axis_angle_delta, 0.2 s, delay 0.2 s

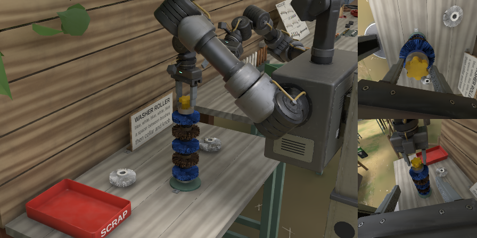R 461 -86 420, 8 84 -53, 100 -9 0, 80. L 476 78 339, 0 0 -100, 97 -25 0, 60. Camera -326 1299 914, 51 -76 -41, -83 -56 0

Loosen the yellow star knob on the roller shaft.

right position: 0.0 0.0 0.0
left position: 0.0 0.0 0.0; rotation: 0.00 0.00 -1.00 56.4
